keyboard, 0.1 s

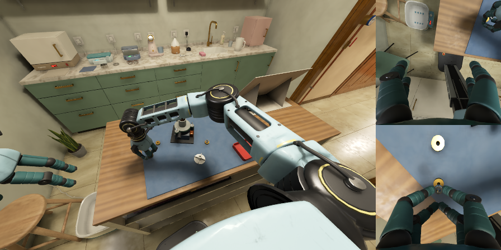R -192 525 306, 0 100 0, 95 0 -31, 11, tips 19 -13 130, 19 14 131, -19 6 130, -19 -6 131. L -329 288 82, 0 100 0, 88 0 47, 112, tips 19 66 131, 19 -66 131, -19 -66 131, -19 66 131. Base. Head -28 47. Camera 584, 0 73 69, 100 0 0

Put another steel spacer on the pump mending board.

R> x11
